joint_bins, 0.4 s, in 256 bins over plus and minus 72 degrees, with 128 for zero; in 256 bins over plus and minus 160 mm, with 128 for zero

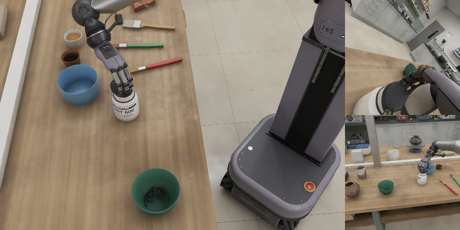R joints 100 46 30 28 7 -90 -111, 538 -384 123, 4 17 -98, 25 95 18, 54, tips 13 5 105, 18 71 105, 3 73 105, -10 68 102. Torso joints 752. Camera 959 157 865, -46 -39 -80, -65 76 -1

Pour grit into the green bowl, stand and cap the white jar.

130 129 127 133 127 131 128 123 128 128 128 128 128 128 128 128 128 128 128 128 128
